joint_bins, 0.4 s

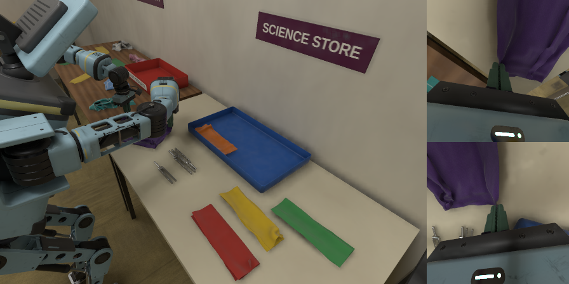R joints 112 -1 -88 53 83 -87 -63, 604 21 57, 1 1 -100, 89 46 1, 2. L joints 129 48 -113 109 92 -72 -4, 488 239 56, 0 -1 -100, -89 -45 0, 2. Torso joints 372. Base. Camera 105 -842 714, 53 58 -62, 75 -66 2

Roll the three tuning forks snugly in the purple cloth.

140 155 136 185 141 116 177 7 146 138 136 143 144 116 109 7 128 128 128 128
